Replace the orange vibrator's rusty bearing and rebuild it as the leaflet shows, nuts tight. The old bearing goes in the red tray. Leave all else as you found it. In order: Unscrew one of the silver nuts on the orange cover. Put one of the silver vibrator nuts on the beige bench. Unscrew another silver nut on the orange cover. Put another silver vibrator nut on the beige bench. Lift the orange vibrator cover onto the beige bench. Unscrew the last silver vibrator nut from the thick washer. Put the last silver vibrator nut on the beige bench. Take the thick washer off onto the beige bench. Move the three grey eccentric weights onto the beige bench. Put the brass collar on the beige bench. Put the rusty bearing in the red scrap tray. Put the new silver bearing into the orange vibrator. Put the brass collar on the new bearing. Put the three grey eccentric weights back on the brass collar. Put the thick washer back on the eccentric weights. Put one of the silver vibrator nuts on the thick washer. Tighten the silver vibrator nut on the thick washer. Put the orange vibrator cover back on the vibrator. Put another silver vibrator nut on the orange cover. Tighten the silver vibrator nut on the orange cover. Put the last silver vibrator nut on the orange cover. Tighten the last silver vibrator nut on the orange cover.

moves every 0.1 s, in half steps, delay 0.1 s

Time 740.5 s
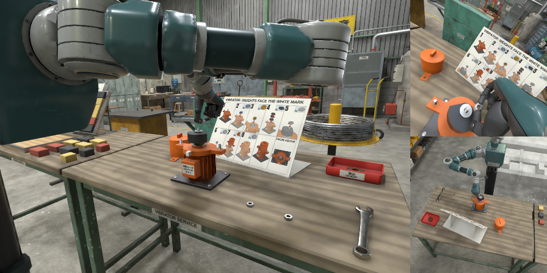C514 R492532439483598511554500584005t518532606i518560608m506545563r490542556l478542551e541489347

R484520503
hold
R497504500
hold
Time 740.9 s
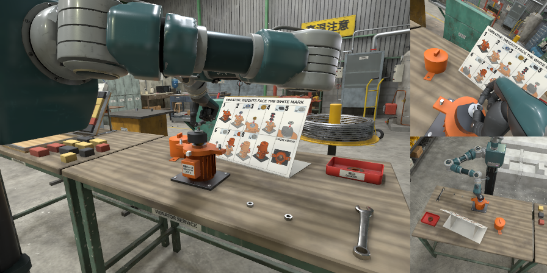C514 R489535439482598511554500584005t518532606i518560608m506545563r490542556l478542551e540491351

hold
R497502500t499503499r500501500
R497504500
R497506500
R497506500
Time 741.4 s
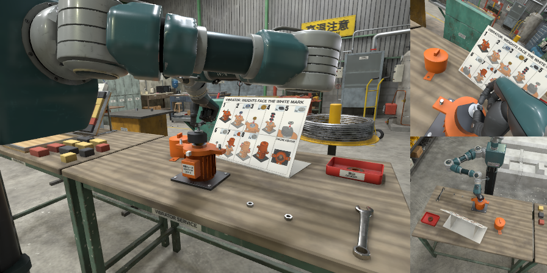C514 R489536440482598511554500584005t517532607i518560608m506545563r490543556l478542551e540491351

R497506500
R497504500
R497504500
R497504500
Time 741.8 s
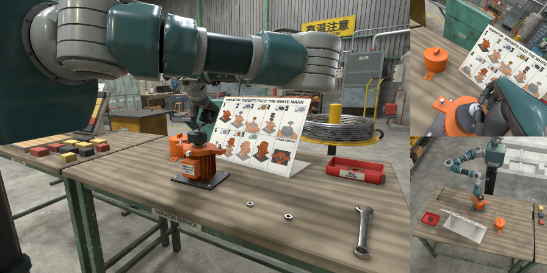C514 R489537440482598511554500584005t517532607i518560608m506545563r490543556l478542551e540492351

R497504500
hold
hold
hold
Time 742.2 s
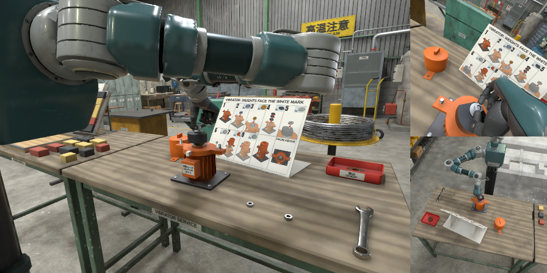C514 R489538440482598511554500584005t517532607i518560608m506545563r490543556l478542551e540492351

R497500500
R497502500
R497504500
R497504500t500502499i501495498
Rt500501499i500499499
Rt500499500i500501500
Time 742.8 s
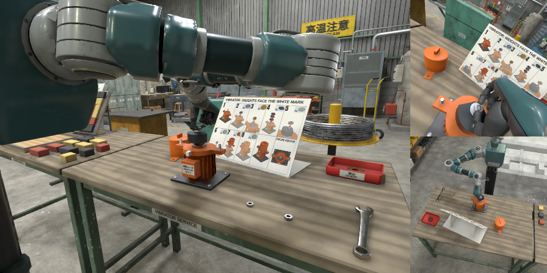C514 R489538440483598512554500584006t518532607i518560608m506545563r490543556l478542551e540493351

Ri500502500
Rt500498500i500502500
Rt500497500i500503500
Rt499494500i499506500m500499502r500499501l500499501
Rt499494500m500499505r500498504l501498503
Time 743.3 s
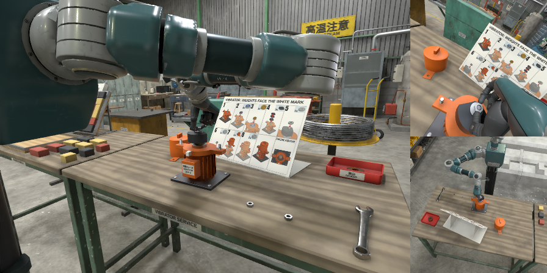C514 R489539440482598511554500584009t518529607i518563608m506545563r490543556l478542551e540493351

Rt499498500m500500506l500498505
Rt500501500m500500506r500499507
Rm500500506
Rm500499505r500500504l501500502
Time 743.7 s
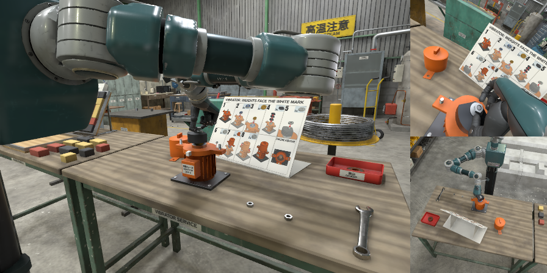C514 R489539440482598511554500584016t517525607i517568608m506544569r490541561l478539556e540493351

Rr500500502
Rl500500502
Rl500500502
R497500497
R503498495
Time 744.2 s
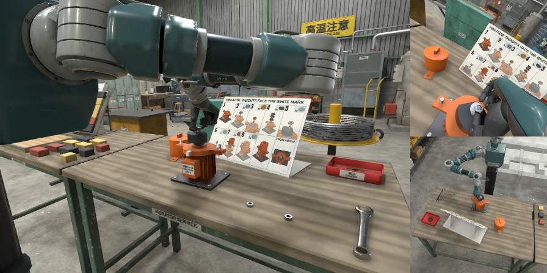C514 R489539440482598511554500584014t517526607i517568608m506543574r490540566l478539559e540493351

R508498491500498500500
R509496489
R511496491
R512496505
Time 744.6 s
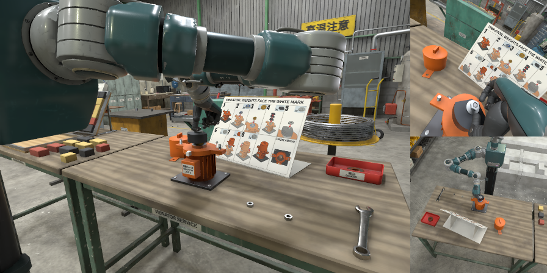C514 R492538438482598511553500585014t517526607i517568608m506543574r490540566l479539559e541492348

R509498524
R483500533
R455500530
R442498502t505500500e493502535
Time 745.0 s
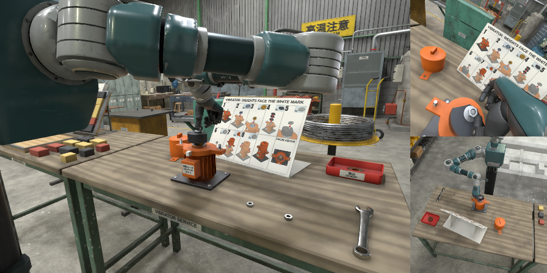C514 R492538441482598511554500584015t510526606i517568608m506543574r490540566l479539559e540492350

R447500474t510500500e498500504
R491502458t506501499e509496458
R536500459t501500500
R552500493
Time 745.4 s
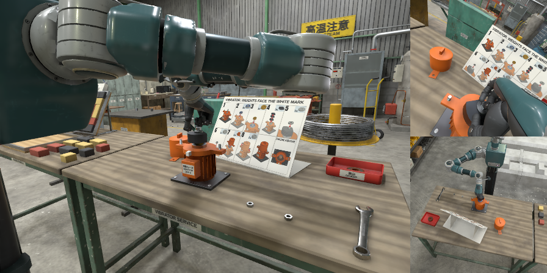C514 R486538438482598512552499585016t518526606i518570609m506543574r490540566l479539559e540492352

R542502525t499500500
R497500547
R457500542
R443498504502500499500
